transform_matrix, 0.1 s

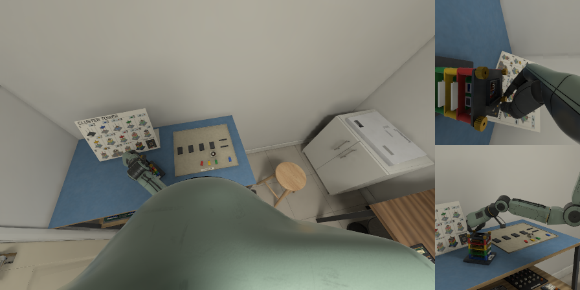R 591 358 156, 69 -20 -69, 29 96 1, 4, tips 18 39 148, 22 70 150, 8 55 76, -13 51 67. Base. Camera 98 -14 941, 52 -11 -85, -20 -98 0
matrix: -0.664 0.288 0.691 0.591 0.203 0.958 -0.204 0.358 -0.720 0.005 -0.694 0.156; gripper: 0.004; thumb: 0.018 0.039 0.148; index: 0.022 0.070 0.150; middle: 0.008 0.055 0.076; ring: -0.013 0.051 0.067
base: 0.000 0.000 0.000

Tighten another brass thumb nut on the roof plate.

matrix: -0.664 0.288 0.690 0.590 0.202 0.958 -0.205 0.359 -0.720 0.004 -0.694 0.156; middle: 0.008 0.054 0.076; ring: -0.013 0.051 0.068
